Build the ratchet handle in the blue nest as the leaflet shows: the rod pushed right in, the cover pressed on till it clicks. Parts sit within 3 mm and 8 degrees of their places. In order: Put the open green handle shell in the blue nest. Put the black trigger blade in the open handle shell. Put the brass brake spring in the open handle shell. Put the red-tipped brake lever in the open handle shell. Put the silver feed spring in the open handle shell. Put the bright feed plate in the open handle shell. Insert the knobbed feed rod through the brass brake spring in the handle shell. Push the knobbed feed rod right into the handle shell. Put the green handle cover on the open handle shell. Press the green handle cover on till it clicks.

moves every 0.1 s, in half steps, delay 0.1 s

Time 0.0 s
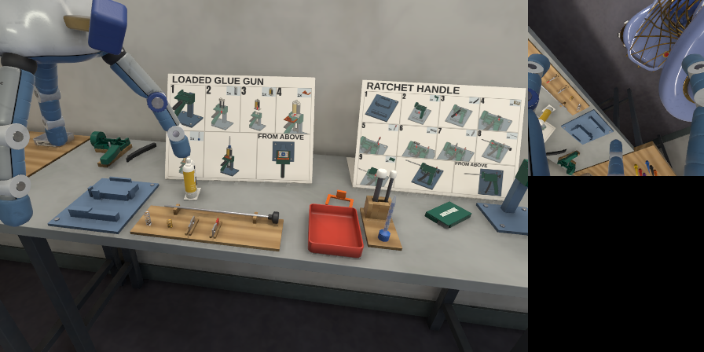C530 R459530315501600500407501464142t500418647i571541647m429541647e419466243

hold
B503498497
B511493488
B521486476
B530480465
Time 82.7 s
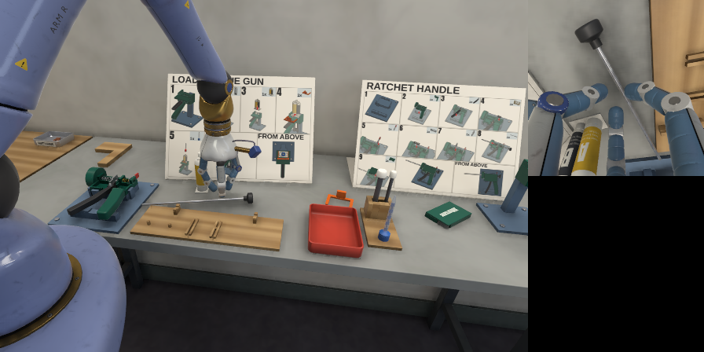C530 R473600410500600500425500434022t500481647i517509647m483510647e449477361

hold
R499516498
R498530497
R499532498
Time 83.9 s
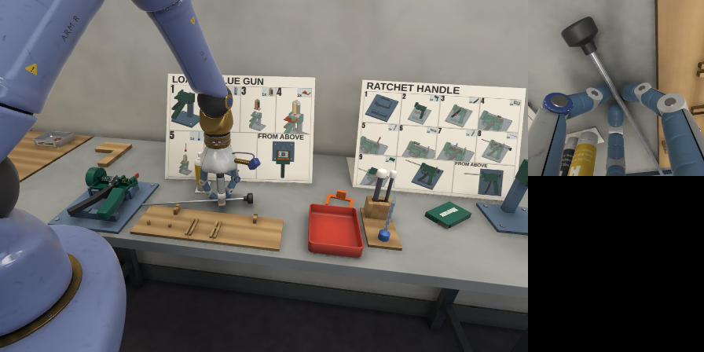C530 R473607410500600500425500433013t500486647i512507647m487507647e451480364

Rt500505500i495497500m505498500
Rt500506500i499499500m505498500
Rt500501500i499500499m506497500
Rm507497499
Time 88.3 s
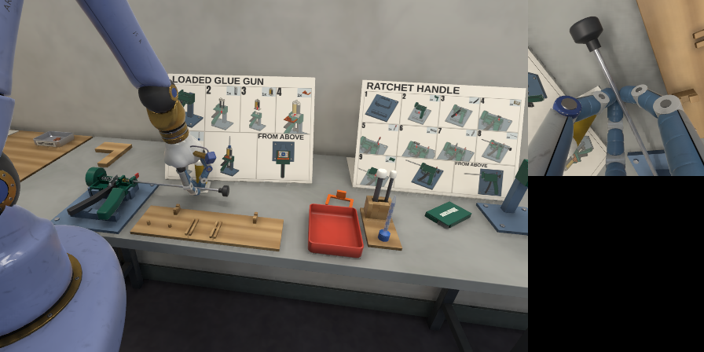C530 R457600413518597518413524458003t500492647i511507647m492504646e426471362

R474500505
R476498504
R476498504
R474500505
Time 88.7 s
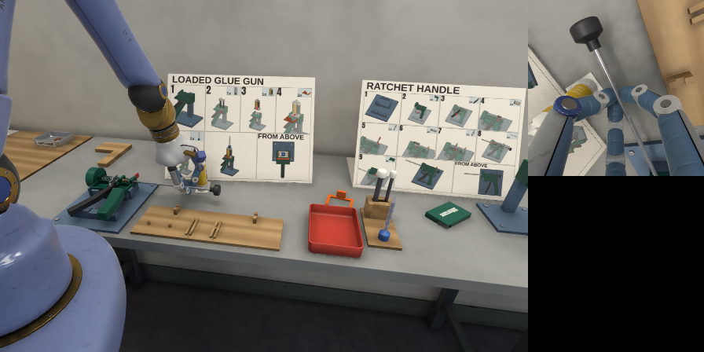C530 R451600414518597518413524458003t500492647i511507647m492504646e422471362

R470500505
R467500505
R467498505
R467500505
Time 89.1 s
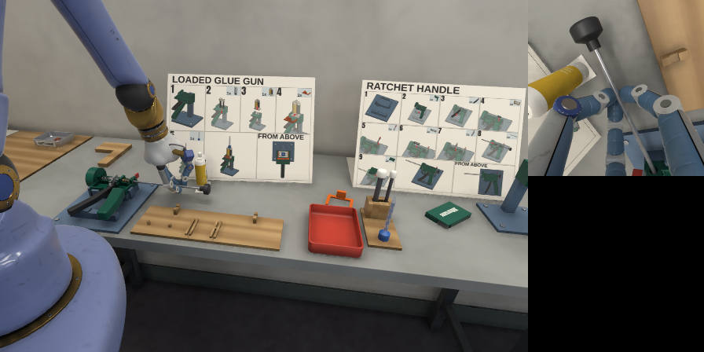C530 R444600415518597518413524458003t500492647i511507647m492504646e417471363

R466500506
R464500507
R457500507
R448500508
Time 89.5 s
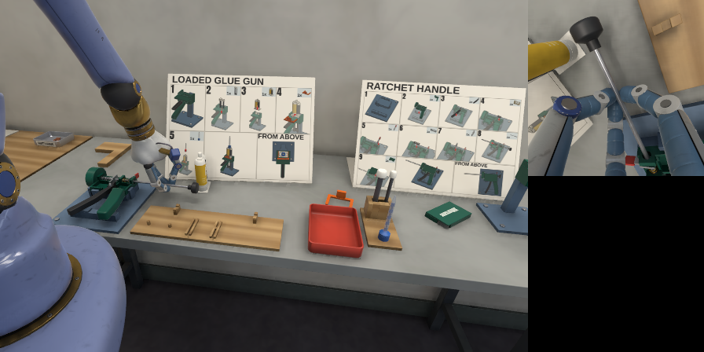C530 R436600416518597518413524458003t500492647i511507647m492504646e412471363

R451500508
R459500507501500502500
R476498504
R491498501
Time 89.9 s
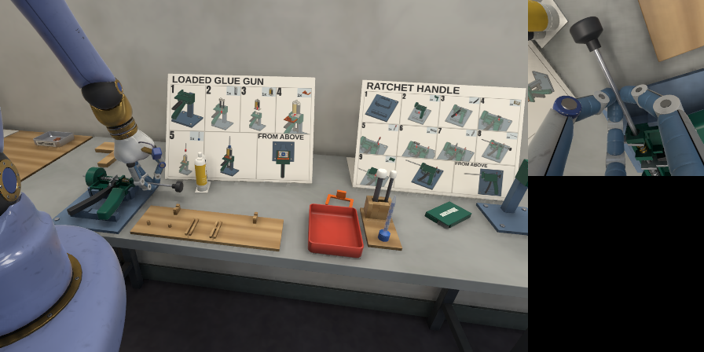C530 R427600417518597518413524458003t500492647i511507647m492504646e407471362

hold
hold
Ri495496498m502500499
Rt500501500i498499500m501500500
Rt500499500i501500500m499500500
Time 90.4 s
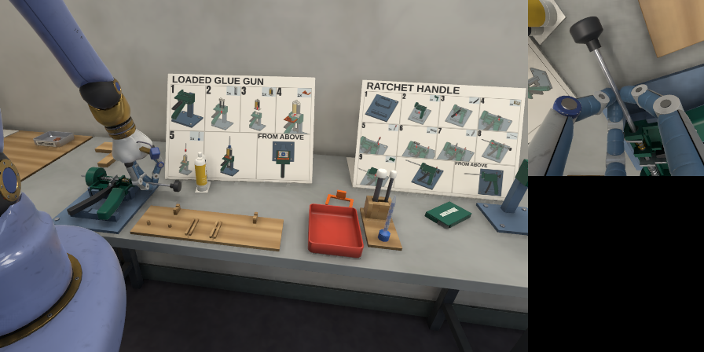C530 R427600417518597518412524458004t500492647i511507648m492504647e407471362

Rt500498500i501500499m499501500
Rt500498500i501501499m498501500
Rt500497500i502501499m498502500
Rt500494500i504502500m495503500
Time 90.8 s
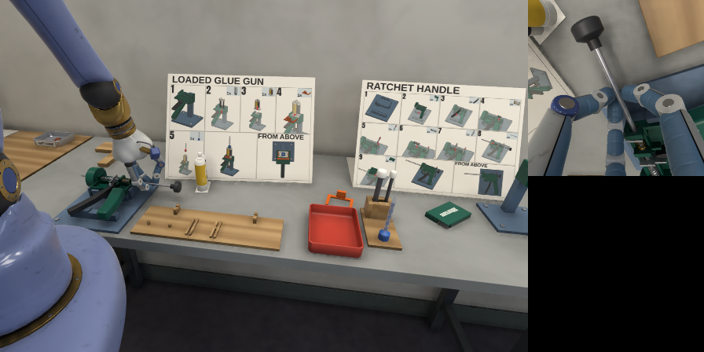C530 R427600417518597518412524458008t500490647i513508648m490505647e407471362

R500500500t500493500i504502500m495504500
Ri502501500
Ri500499499
R500496500i499499499
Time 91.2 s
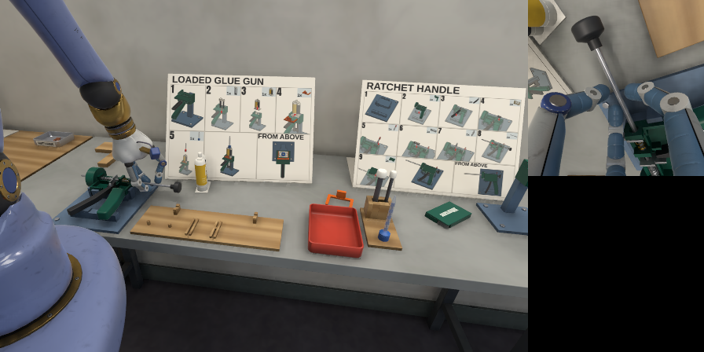C530 R427600417518597518412524458019t500483647i516510647m485508647e407471362

R502474496
R509454492498504501500t500501500m501500500
R531458489495520508500i498499500
R557474489493538514500
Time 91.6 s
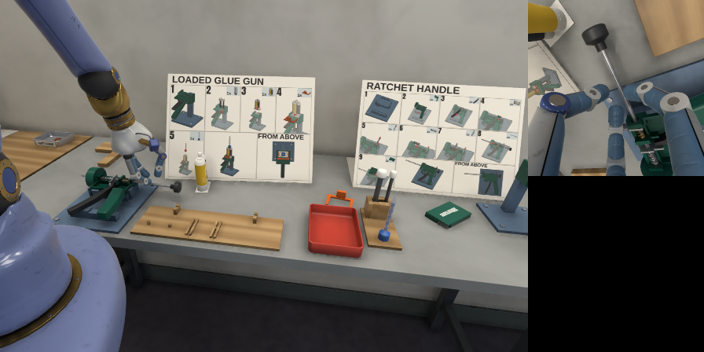C530 R430593416516597516409521464017t500483647i515509647m486509647e410467357

R576488489489552519500
R581498488488558522500
R579508489488556522500
R566518491490546518500e541522533
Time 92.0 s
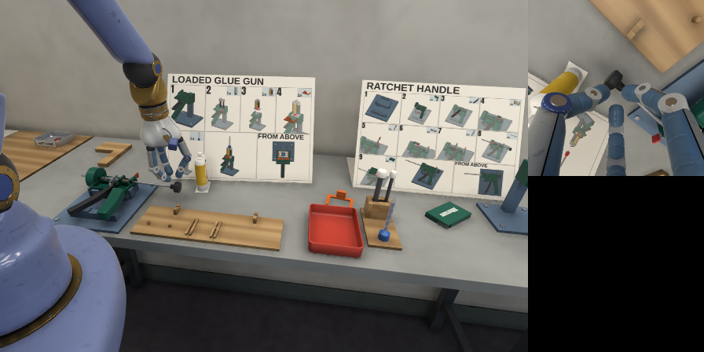C530 R447592413505600503400505503016t500484647i514508647m486508647e422469361

R539536494495526510500e526526536
R512550497
R496544500500502500500
R485530503
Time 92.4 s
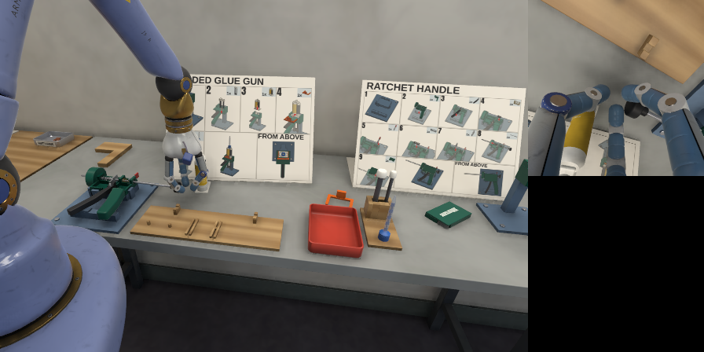C530 R451601412500600500401500515016t500484647i514508647m486508647e426475368

R474514505
R464500507
R453494509
R446496509
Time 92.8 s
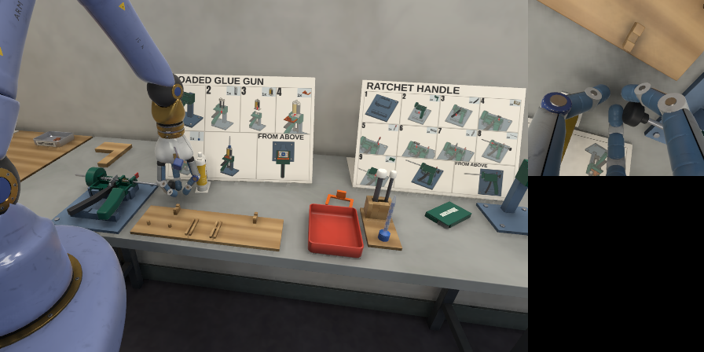C530 R443603414500600500401500515016t500484647i514508647m486508647e423475369

R437498510
R436500511
R440500510
R455498508
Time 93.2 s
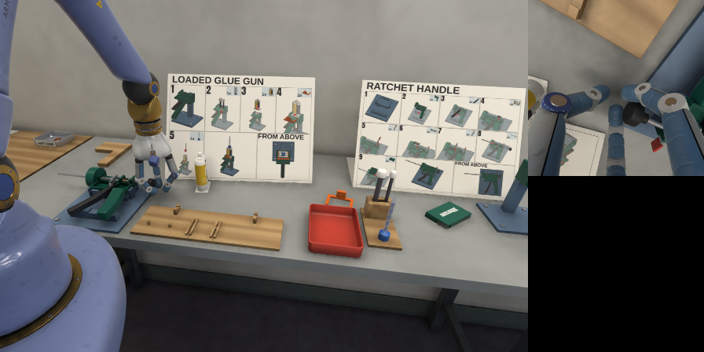C530 R430603416500600500401500515016t500484647i514508647m486508647e416475369

R479496504
R500492500
R504490500
R497488499
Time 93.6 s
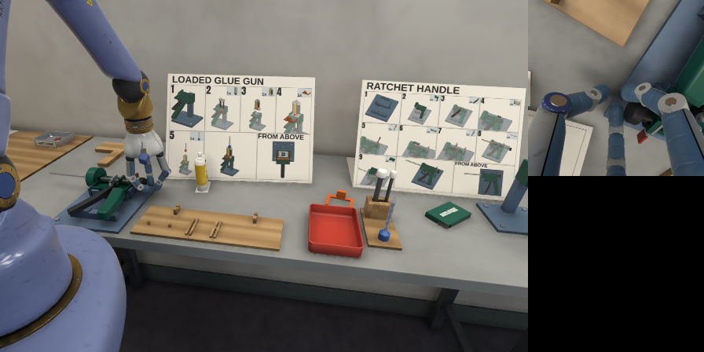C530 R428601416500600500401500515016t500484647i514508647m486508647e415474368

R491492501
R489498502
R494500502
R497500499
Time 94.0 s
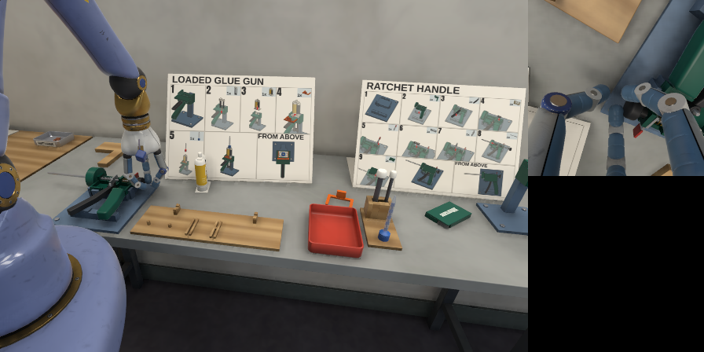C530 R426600416500600500401500515016t500484647i514508647m486508647e414474367

hold
hold
R511496498t500498500i503502500m498501500
R521490496t500492500i509505500m492505500
R517472496t500487500i512507500m488507500
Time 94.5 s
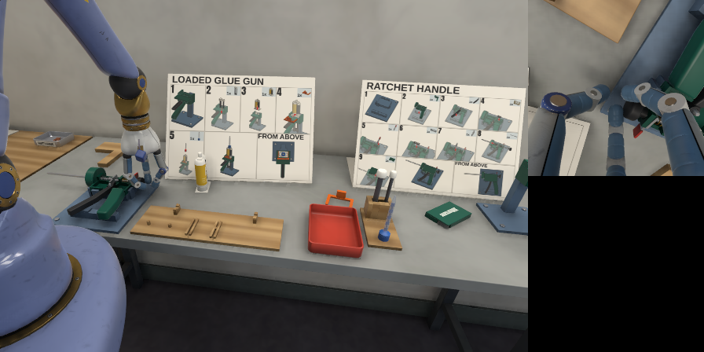C530 R427600416500600500401500515018t500483647i515508647m485509647e415473366

R506454498t500484500i515508500m485508500e493480471
R503446491t500483500i515509500m485509500
R508442483t500482500i516509500m484509500
R511440474t500485500i513508500m487508500
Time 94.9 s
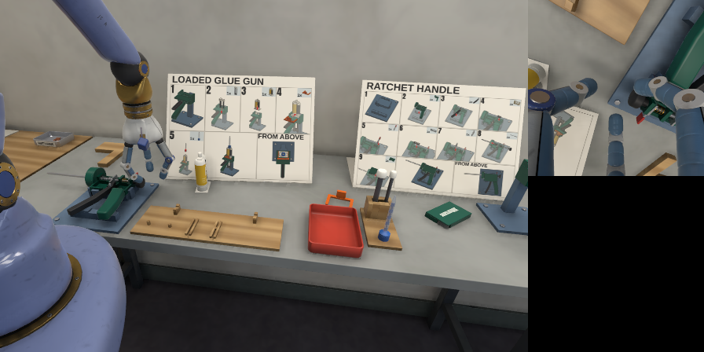C530 R429590414500600501401500515057t500463647i531518647m469518647e415468357

R512440471
R511450474
R509464480
R503482491
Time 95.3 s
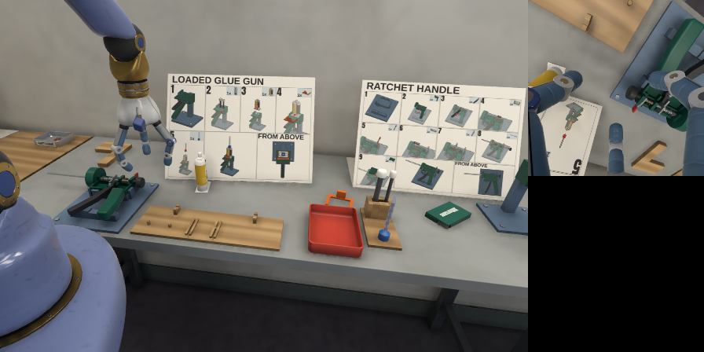C530 R432578409500600501401500515080t500451647i542524647m458524647e416463346

R501494497
hold
hold
B500498500
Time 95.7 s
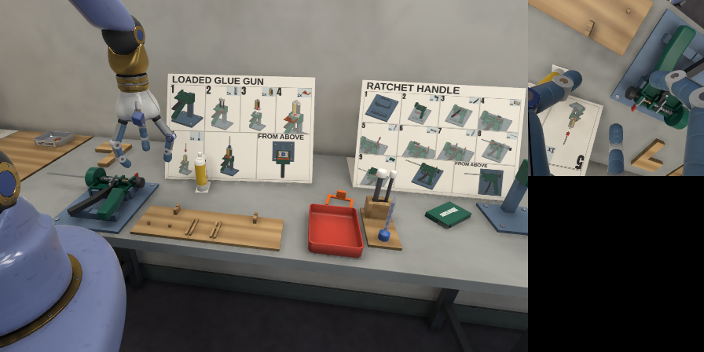C530 R432576408500600500401500515081t500451647i542524647m458524647e416462346

B499493500
B497486500
B496478500
B495471500
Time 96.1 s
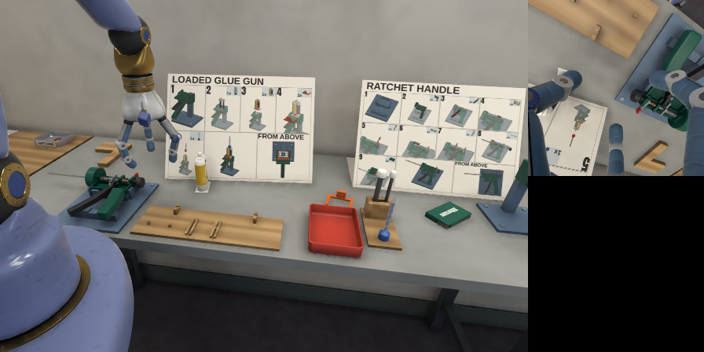C530 R438576407500600500401500515081t500451647i542524647m458524647e422462345

B494465500
B493460500
B492455499
B491452499
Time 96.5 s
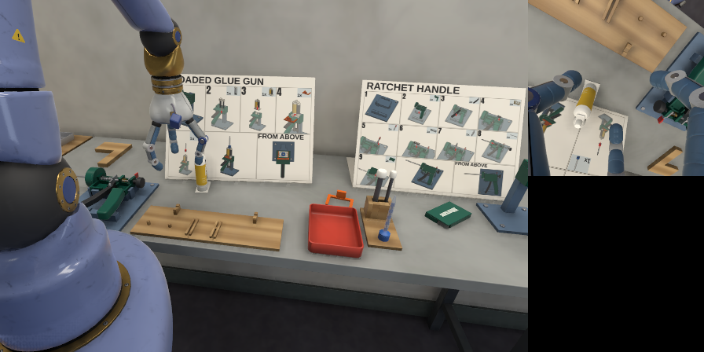C530 R456576405500600500401500515081t500451647i542524647m458524647e440462343

B490450500
B490449500
B491449500
B492451500
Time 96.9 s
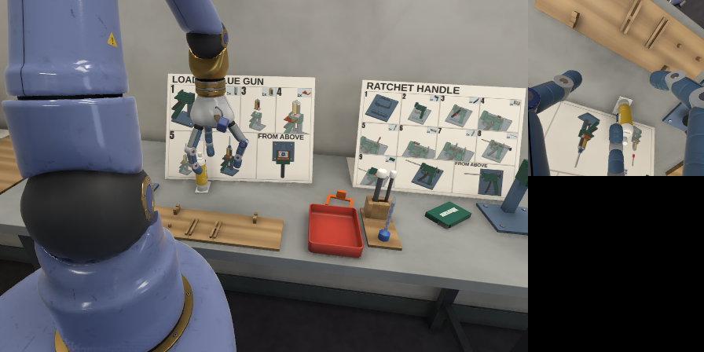C530 R478576402500600500401500515081t500451647i542524647m458524647e462462340

B492454500
B492458499
B493462499
B494469500
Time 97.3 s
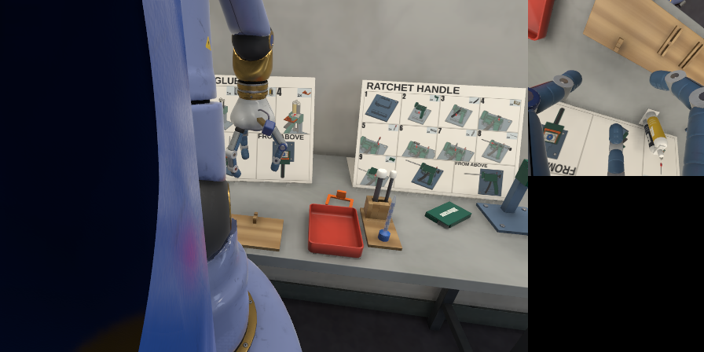C530 R497576399500600500401500515081t500451647i542524647m458524647e481462337

B496475500
B497482500
B498490500
hold
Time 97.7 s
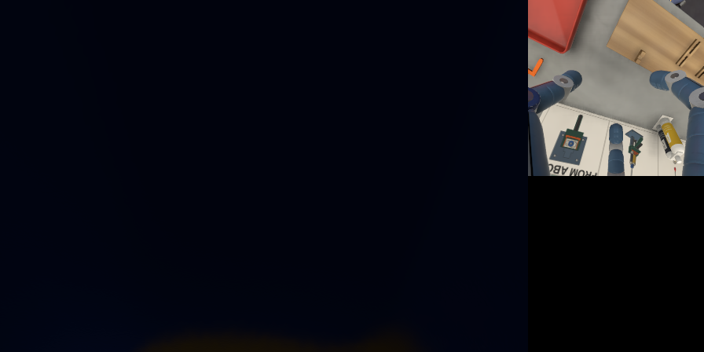C530 R506576398500600500401500515081t500451647i542524647m458524647e489462336

hold
hold
hold
hold
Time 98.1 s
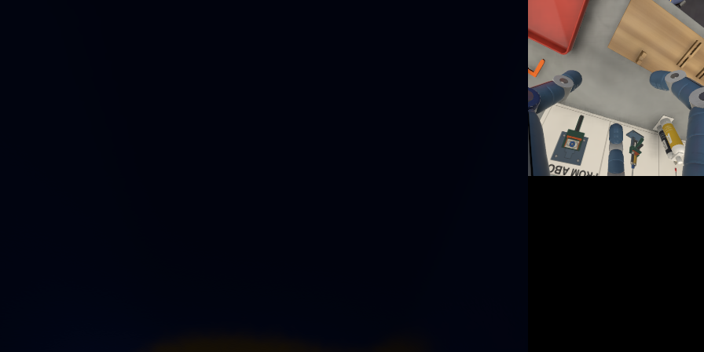C530 R505576398500600500401500515081t500451647i542524647m458524647e489462336

R512476500500518500500
R529454500500540500500
R559456499500554500500
R588472500500562500500
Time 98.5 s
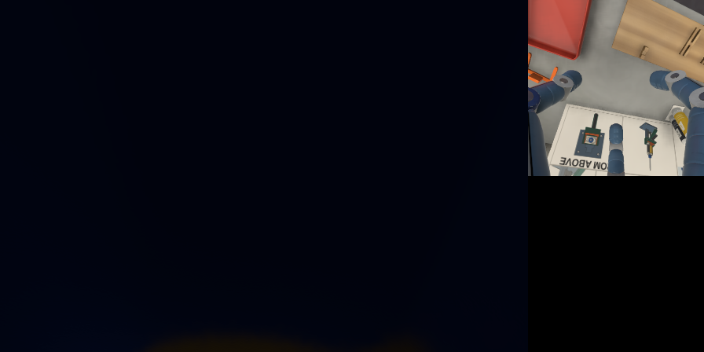C530 R512569398500600501408500540081t500451647i542524647m458524647e491461333

R605488500498562501500
R605496500500558500500
R608500501499558498500
R607500499499558498500
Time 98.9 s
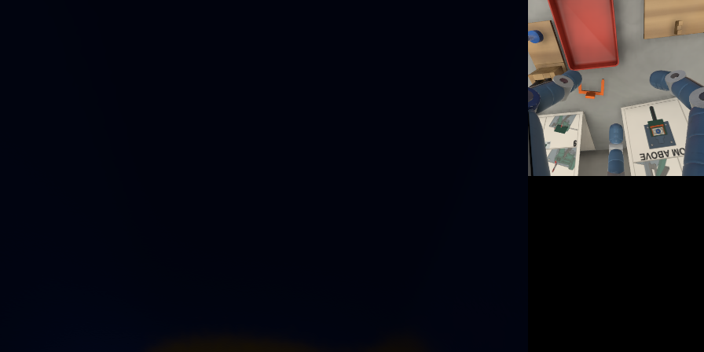C530 R535567398499600500436500577081t500451647i542524647m458524647e496464340

R608500501499556498500
R607500499502556499500
R605500500502556499500
R605498500501556497500e539538549
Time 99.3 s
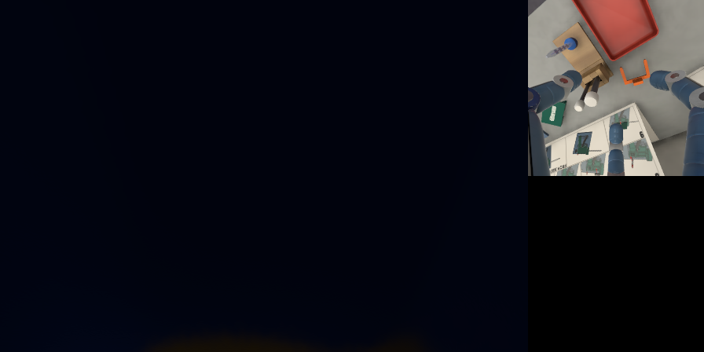C530 R559567399499600500474500597081t500451647i542524647m458524647e504470351

R605500500501556497500e544542550
R605500500501556497500
R609500498502558499500
R607502499502558499500
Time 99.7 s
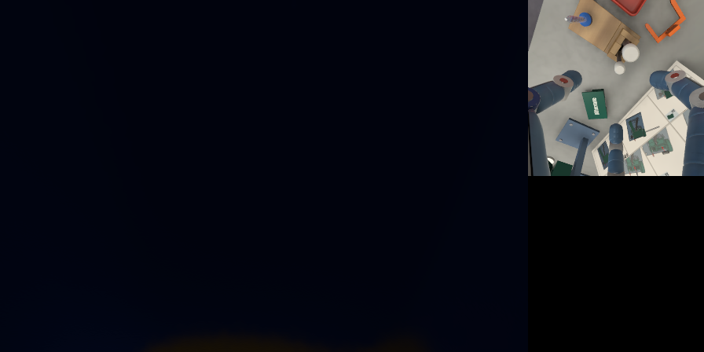C530 R583567399499600500518500598081t500451647i542524647m458524647e516481361

R604512502501560497500
R598528500501566497500
R581554500502572499500
R560580501502574499500
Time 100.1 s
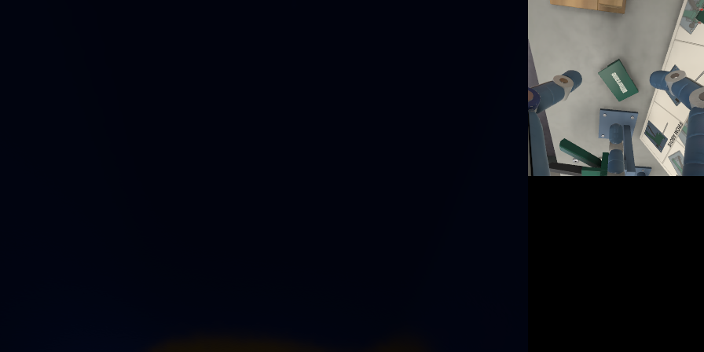C530 R604574399499600499564501577081t500451647i542524647m458524647e532496366

R537594502501568497500
R519594500501560497500e514556525
R506576501502546499500
R501556502502530499500
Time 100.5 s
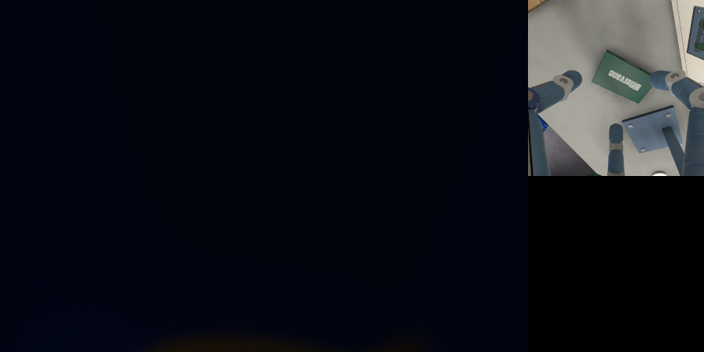C530 R609593399499600499591501541081t500451647i542524647m458524647e537509370

R500528500502516499500
hold
R497500499
hold
